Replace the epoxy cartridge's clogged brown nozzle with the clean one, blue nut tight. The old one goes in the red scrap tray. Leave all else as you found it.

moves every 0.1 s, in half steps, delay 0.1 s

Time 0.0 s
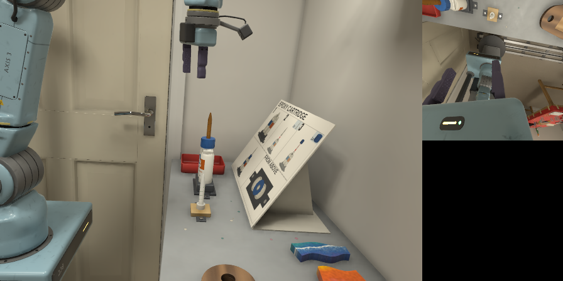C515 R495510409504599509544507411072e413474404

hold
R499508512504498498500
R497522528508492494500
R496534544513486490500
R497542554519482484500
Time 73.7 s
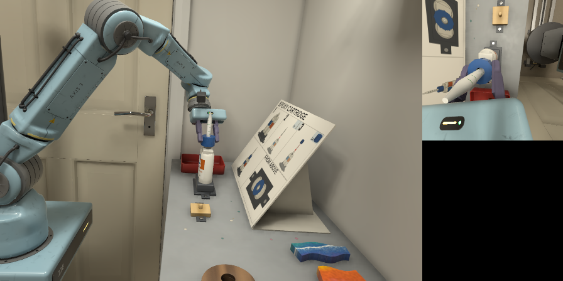C515 R499558453512581443402500480038e448490419

R500500513497596499500
R502500514497598499500e544540515
R504502514497596499500e542538500
R508502512497596499500e537532489
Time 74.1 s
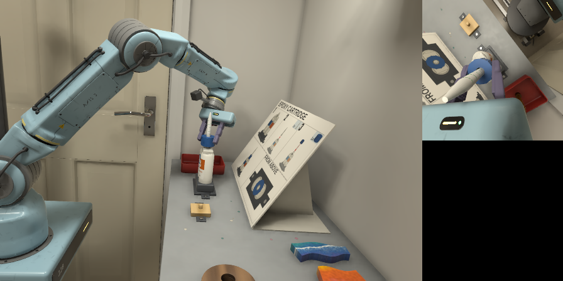C515 R498558456471581450413500550038e458499426

R510502511497594499500e531524477
R511502510497594499500
R515502508497594499500
R516502506498592501500
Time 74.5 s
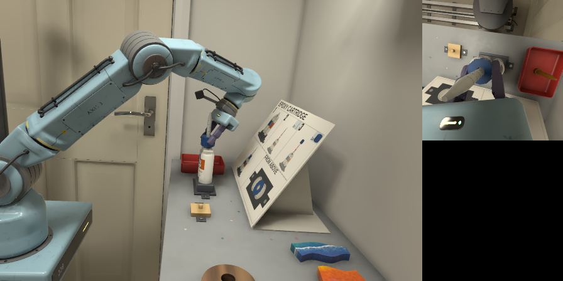C515 R500558460445581481467499595038e464504421

R517502503498590501500
R516502501498592501500
R517502499498594501500
R518502496496596502500
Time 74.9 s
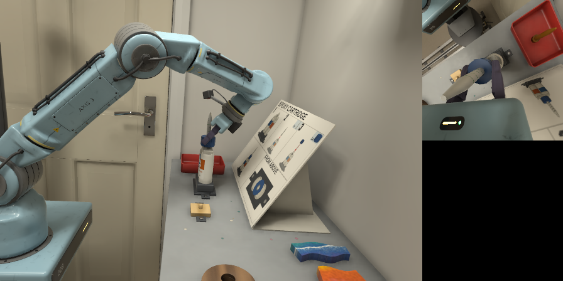C515 R503558461445581522535499594038e461499413

R517502494496596502500
R515502491496596502500
R513502490496594502500
R510502489496588502500
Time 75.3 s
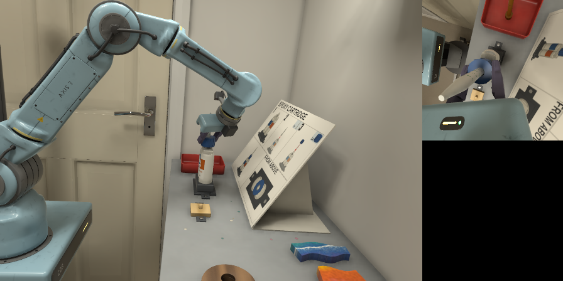C515 R507558459473581553588499547038e448489409

R507502488496576502500
R505502491497558504500
R504502494499538503500
R503502496499518503500
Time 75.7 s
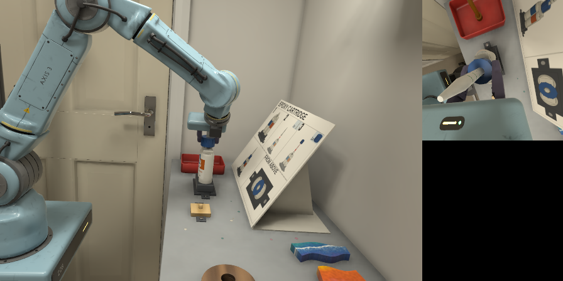C515 R508558457506580559600499492038e435481410

hold
R502502499499502503500
hold
R501502502499500503514
